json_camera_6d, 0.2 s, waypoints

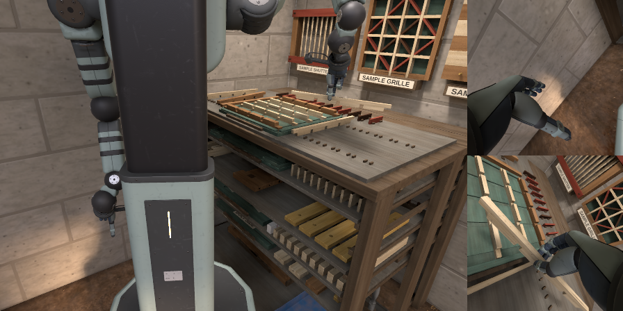R 319 -195 966, -3 91 41, 39 -36 84, 5, tips 12 31 104, 20 49 105, 6 49 105, -8 36 47. L -442 251 1047, -7 89 46, 50 42 -76, 81, tips 13 10 103, 18 -89 104, 3 -89 105, -11 -90 102. Base. Camera 1150, 3 -92 -40
{"right": {"position": [0.319, -0.195, 0.966], "rotation": [-0.919, -0.182, 0.351, 0.394, -0.364, 0.844], "gripper": 0.005, "thumb": [0.012, 0.031, 0.104], "index": [0.020, 0.049, 0.105], "middle": [0.006, 0.049, 0.105], "ring": [-0.008, 0.036, 0.047]}, "left": {"position": [-0.442, 0.251, 1.047], "rotation": [0.865, -0.178, 0.470, 0.498, 0.425, -0.756], "gripper": 0.081, "thumb": [0.013, 0.010, 0.103], "index": [0.018, -0.089, 0.104], "middle": [0.003, -0.089, 0.105], "ring": [-0.011, -0.090, 0.102]}, "base": [0.000, 0.000, 0.000]}

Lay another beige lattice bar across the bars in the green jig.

{"right": {"position": [0.302, -0.201, 0.974], "rotation": [-0.971, -0.121, 0.206, 0.237, -0.387, 0.891], "gripper": 0.000, "thumb": [0.014, 0.043, 0.100], "index": [0.019, 0.044, 0.103], "middle": [0.005, 0.044, 0.103], "ring": [-0.008, 0.036, 0.047]}, "left": {"position": [-0.442, 0.251, 1.047], "rotation": [0.865, -0.177, 0.470, 0.498, 0.425, -0.756], "gripper": 0.081, "thumb": [0.013, 0.010, 0.103], "index": [0.018, -0.089, 0.104], "middle": [0.003, -0.089, 0.105], "ring": [-0.011, -0.090, 0.102]}, "base": [0.000, 0.000, 0.000]}
